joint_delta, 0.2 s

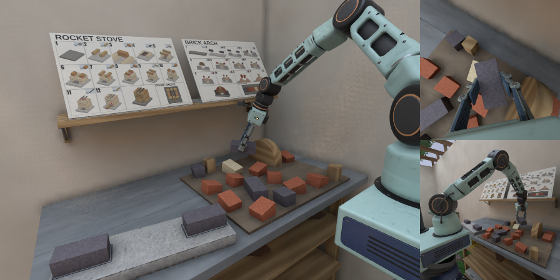R joints 40 50 34 86 -13 32 -58, 677 -122 921, 39 19 -90, 70 -70 15, 55. Torso joints 367. Base. Camera -68 524 1222, 81 -51 -27, -54 -84 -5

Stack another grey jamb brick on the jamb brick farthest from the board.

R480442509582503461524491 B500500500
